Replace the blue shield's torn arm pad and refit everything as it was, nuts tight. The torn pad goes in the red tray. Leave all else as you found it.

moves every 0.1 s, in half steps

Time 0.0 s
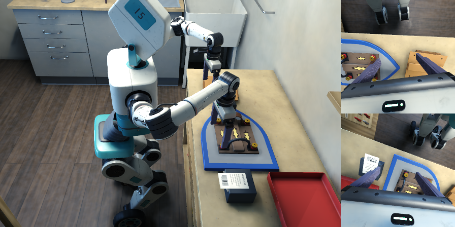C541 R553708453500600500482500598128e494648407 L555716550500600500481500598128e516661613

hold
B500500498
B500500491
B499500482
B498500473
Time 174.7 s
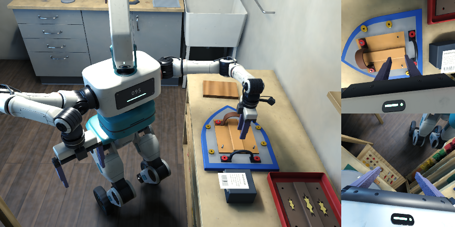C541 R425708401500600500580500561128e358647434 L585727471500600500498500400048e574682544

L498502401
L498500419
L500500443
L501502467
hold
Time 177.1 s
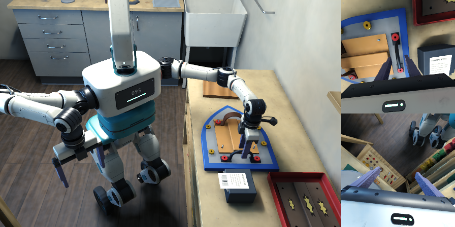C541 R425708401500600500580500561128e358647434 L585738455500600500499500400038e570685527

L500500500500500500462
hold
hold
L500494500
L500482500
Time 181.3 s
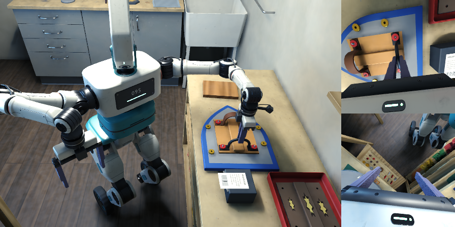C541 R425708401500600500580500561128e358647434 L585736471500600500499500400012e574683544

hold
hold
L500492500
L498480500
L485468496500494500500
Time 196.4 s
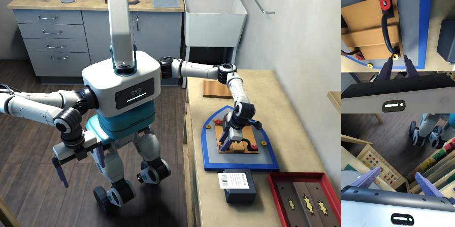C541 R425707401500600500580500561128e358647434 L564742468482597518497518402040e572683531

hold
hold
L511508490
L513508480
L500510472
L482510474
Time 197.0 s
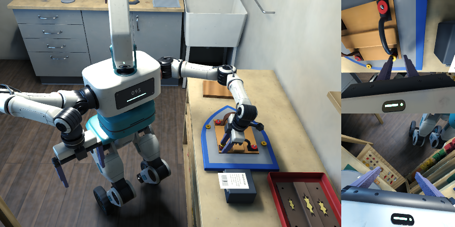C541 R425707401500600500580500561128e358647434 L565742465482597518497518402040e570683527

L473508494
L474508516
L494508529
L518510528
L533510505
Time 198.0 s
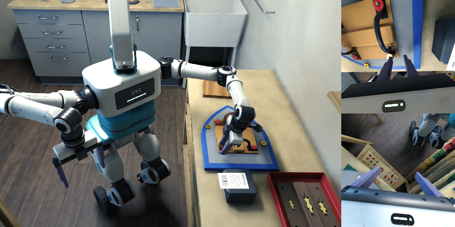C541 R425708401500600500580500561128e358647434 L562742464483597518497518402039e570683527

L496508529
L520508525
L531508506
L528508484
L508508471
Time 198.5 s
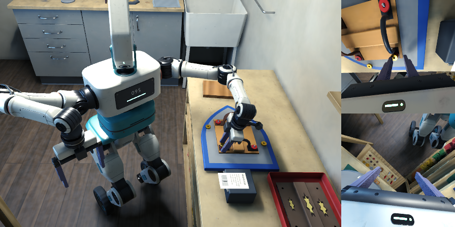C541 R425707402500600500580500561128e358647434 L565742467482597518497518402040e571684529

L484508472
L471508494
L474508518
L498508529
L520508525
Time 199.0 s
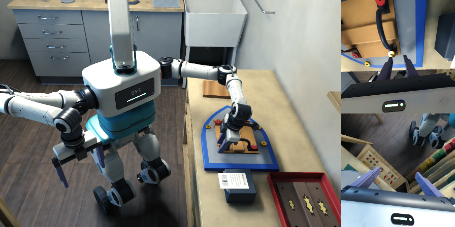C541 R425708401500600500580500561128e358647434 L561742467483597517497517402039e571684530

L531508506
L530508483
L508508471
L486508472
L473508492
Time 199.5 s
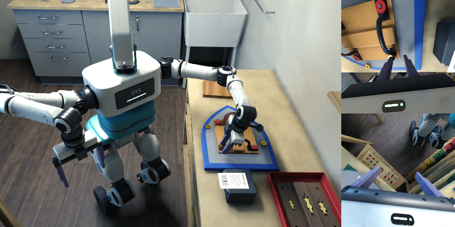C541 R425707401500600500580500561128e358647434 L564742464483597518497518402040e570684526

L474508516
L496508529
L518508528
L531508506
L532508483
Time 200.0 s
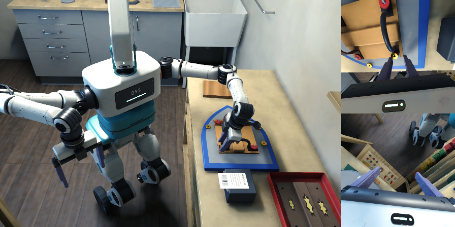C541 R425707401500600500580500560128e358647434 L564742468482597518497517402040e572684531

L517508479
L500506486
L497498490
L497488494495496497500
L501486508490472487500
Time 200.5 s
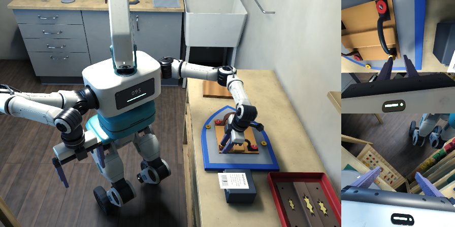C541 R425708401500600500580500561128e358647434 L565741465483597517499517402039e571684528

L505492521483446478500e522484580
L506498527482436474500e519486586
L506502525486440476500
L504510514492464485500
L503516504497488494500
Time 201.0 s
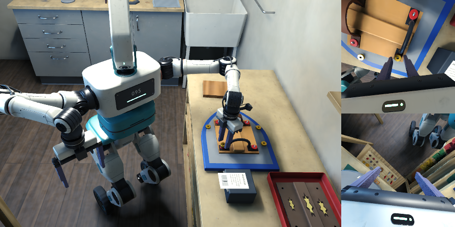C541 R425707401500600500580500560128e358648434 L566741471500600499546499411039e574681545

L500520502
L500518500
L500510500
hold
hold
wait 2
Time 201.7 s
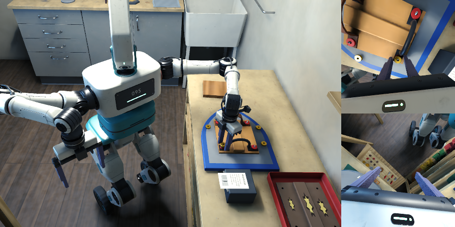C541 R425707401500600500580500561128e358648434 L566745471500600500547500412039e575683546

L498500500500500502461
hold
hold
L500500500500506500500
L500500500500536500500
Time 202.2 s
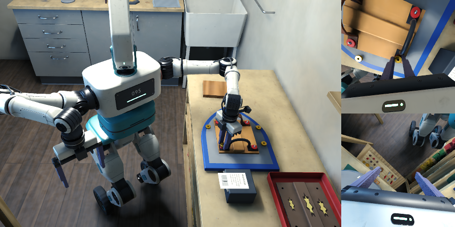C541 R425708401500600500580500561128e358648434 L566745471499600500542500409026e575683546

L500500500500570500500
L500500500500586500500
L500500500500588500500
L500500500500590500500
L500500500500584500500
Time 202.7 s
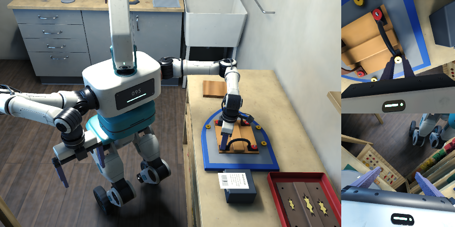C541 R425708401500600500580500561128e358648434 L566745471499600501465500406026e575684545

L500500500498554500500
hold
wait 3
L500500500500502500510
hold
hold
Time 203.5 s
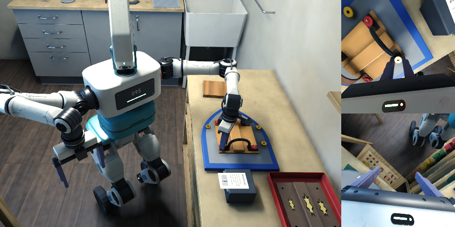C541 R425708401500600500580500561128e358648434 L566745471499600500451500413028e575684545

hold
hold
hold
L500500500500482500500e500494498
L500500500500450500500
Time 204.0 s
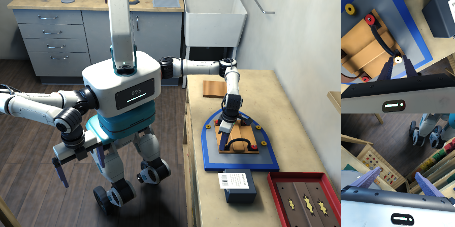C541 R425707401500600500580500561128e358647434 L566745471499600500460500408037e575684545

L500500500500428500500
L500502500500420500500
L500500500500438500500
L500500500500470500500
hold
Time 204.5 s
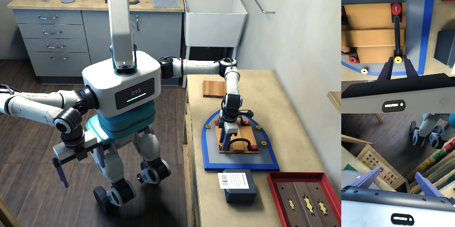C541 R425708401500600500580500561128e358647434 L566745471500600500510500401037e575684546

hold
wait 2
L500500500502500500464
hold
hold
L500500500500504500500
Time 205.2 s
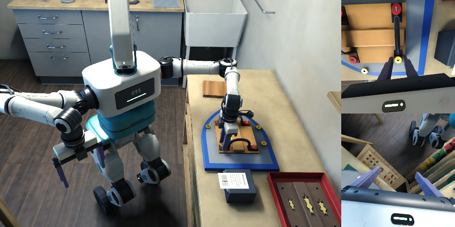C541 R425708401500600500580500561128e358647434 L566745471500600501509501400029e575684545

L500500500500520500500
L500500500500538500500
L500500500500548500500
L500500500500548500500e500496498
L500500500500530500500
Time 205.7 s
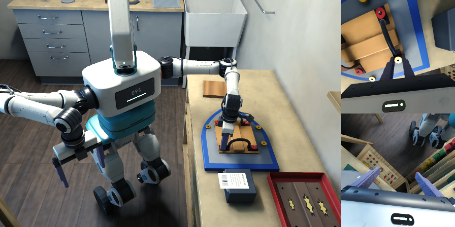C541 R425707401500600500580500561128e358647434 L566745471500600501476501403027e575684545

L500500500500512500500
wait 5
L500500500500502500513
hold
hold
hold
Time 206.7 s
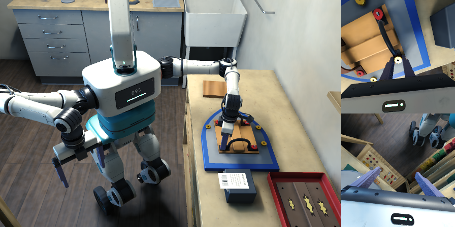C541 R425708401500600500580500561128e358647434 L566745471500600501474500404039e575684545

hold
hold
L500492500
L500478500
L502456500
L504430499500498500500
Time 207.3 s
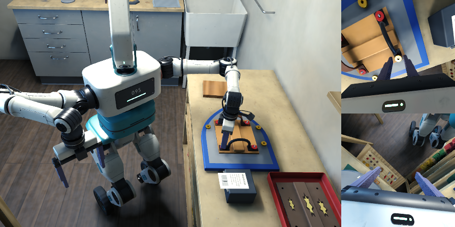C541 R425708401500600500580500561128e358647434 L567740471500600500473500404039e574682545

L525428502500488500500
L562450509500472500500
L591474513500462500500
L601492513500458500500
L603498511500456498500
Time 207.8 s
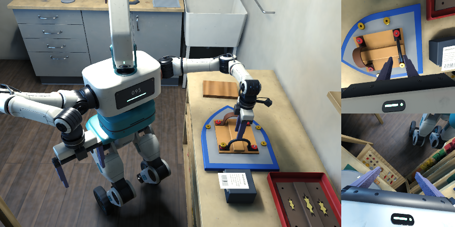C541 R425708401500600500580500561128e358647434 L582728473499600500495500400039e574678546

L605500511500456498500
L605502513500456498500
L605502513502456498500
L593516511502462498500
L570540508500472498500
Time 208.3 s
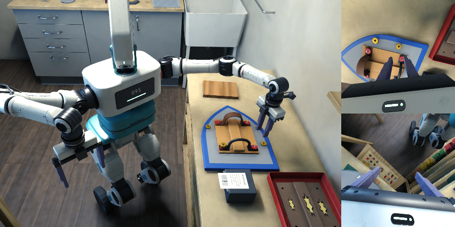C541 R425708401500600500580500561128e358647434 L612729477499600501539501408039e573678538

L545552505499482496500
L520544501
L504528497500498498500
L500512498
hold
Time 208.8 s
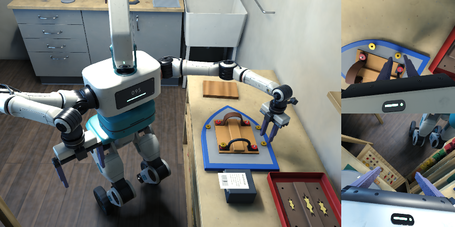C541 R425708401500600500580500561128e358647434 L618738478500600500547500412039e573681537

L500500500
hold
hold
L500512500
L500524500
L500538500
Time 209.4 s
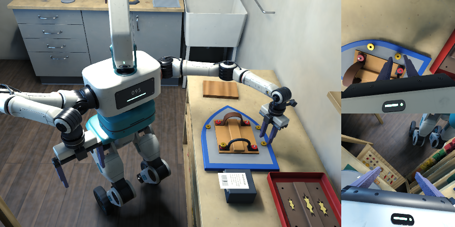C541 R425708401500600500580500561128e358647434 L618741478500600500547500412039e573683538

L498544502
L500540502
L500528500
L500514498
hold
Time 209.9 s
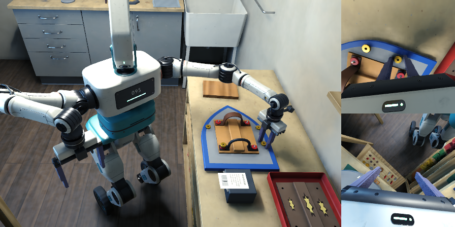C541 R425708401500600500580500561128e358647434 L618750478500600500547500412039e574686539

hold
hold
hold
L500500500500500500461
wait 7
L500492500
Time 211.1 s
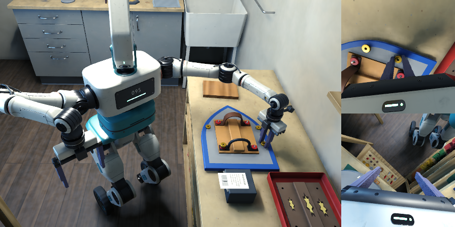C541 R425708401500600500580500561128e358647434 L618750478500600500547500412026e574686539

L500476500
L493454497498500500500
L483434492e498468500
L465430483e495464497
L445442470e495472493
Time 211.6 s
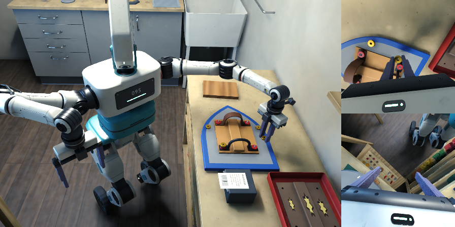C541 R425708401500600500580500561128e358647434 L614737476500600499547499412026e573680539

L441460468
L456474478
L476486487
hold
hold
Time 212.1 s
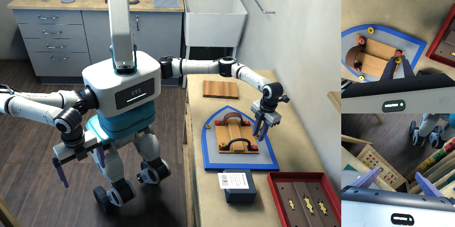C541 R425708401500600500580500561128e358647434 L604730471500600500547500412026e573677538

L500500500
hold
hold
L500510500
L500522500
L500538500
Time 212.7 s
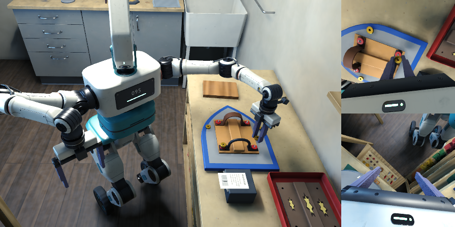C541 R425708401500600500580500561128e358647434 L604733470500600500547500412026e573678538

L500546500
L500542500
L500534500
L500524500
L500518500500506500500
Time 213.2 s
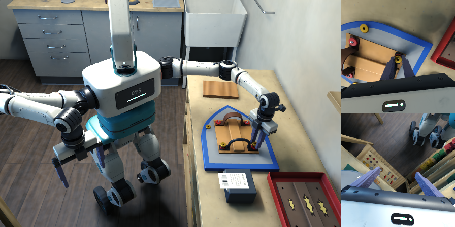C541 R425708401500600500580500561128e358647434 L604743470500600500547500411026e574683539

L500510500500538500500
L500502500500572500500
L500502500502586500500
L500502500500588500500
L500502500500588500500
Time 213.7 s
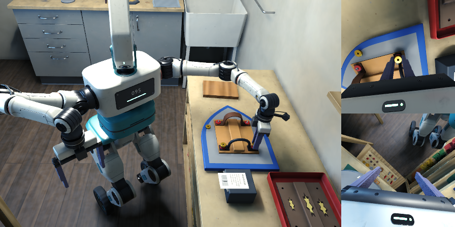C541 R425708401500600500580500561128e358647434 L604744470500600500478500402026e574684539

L500502500500582500500
L500502500500550500500
hold
L500502500500502500500
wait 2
L500502500500500500513
hold
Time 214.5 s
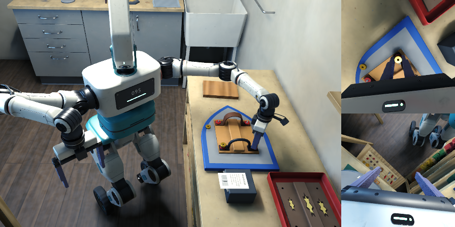C541 R425708401500600500580500561128e358647434 L604744470500600500450500413026e574684539

hold
hold
hold
hold
L500490500500486500500
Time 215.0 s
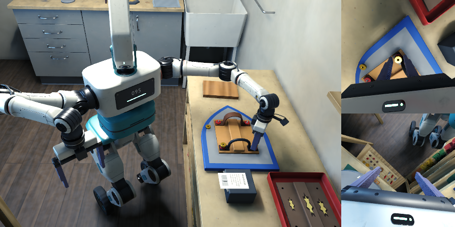C541 R425708401500600500580500561128e358647434 L604744470500600500451500413039e574684539

L500476500500458500500
L502476502493446497500
L505486507482454490500
L508496513475464483500e510500583
L510502515475468479500
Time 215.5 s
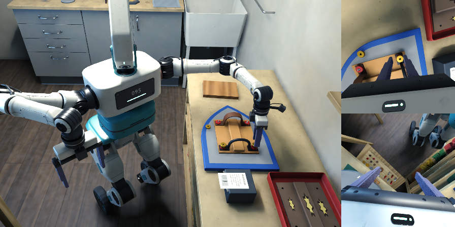C541 R425707401500600500580500561128e358647434 L605740472511599488490489401039e575683550

L506508511480476485500
L503514504
L500512500
hold
hold
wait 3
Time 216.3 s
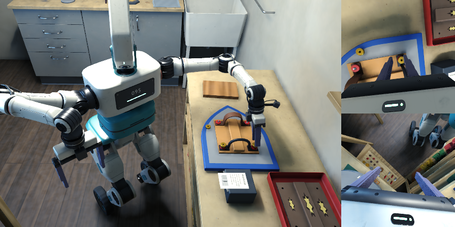C541 R425708401500600500580500561128e358647434 L606741473517597482496482402039e575684558

L493506509
L488506518
L502506526
L520506525
L531506506
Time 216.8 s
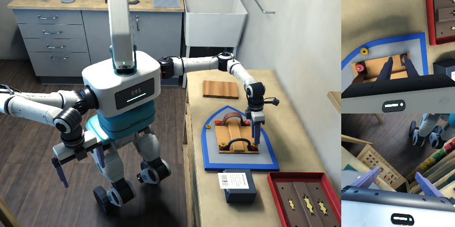C541 R425707401500600500580500561128e358647434 L607741477517597481496482402039e575685562

L528506482
L504506471
L480508475
L469508496
L472508518
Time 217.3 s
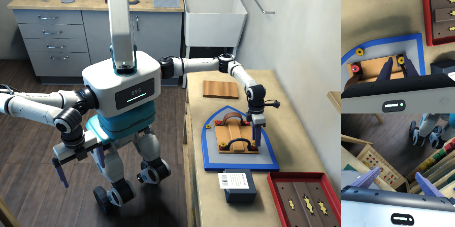C541 R425708401500600500580500561128e358647434 L605741474517597481496482402039e575685558

L496508531
L518508528
L529506506
L528506484
L506508471
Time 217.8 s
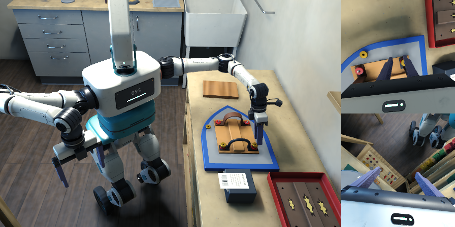C541 R425707401500600500580500561128e358647434 L609741475516597482496482402039e575685559

L482508474
L471508496
L473508520502500500500
L494508531
L518508528
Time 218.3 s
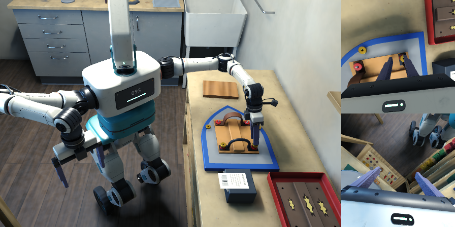C541 R425708401500600500580500560128e358647434 L605742476518597481496482402039e575685561

L529508506e499494496
L528508484
L506508473
L484508474
L471508494
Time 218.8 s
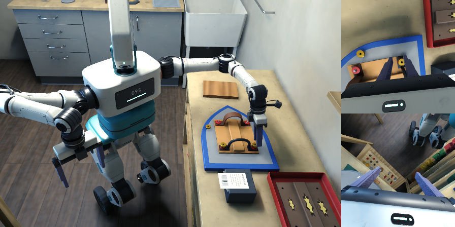C541 R425708401500600500580500561128e358647434 L607742473517597482497482402039e575684557

L472508518
L494508531
L516508528
L529508506
L528508484
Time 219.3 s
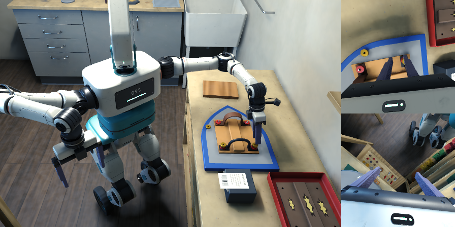C541 R425707402500600500580500561128e358647434 L608742476517597482496482402039e575685561

L506508473
L482508474
L471508494
L472508518
L494508531
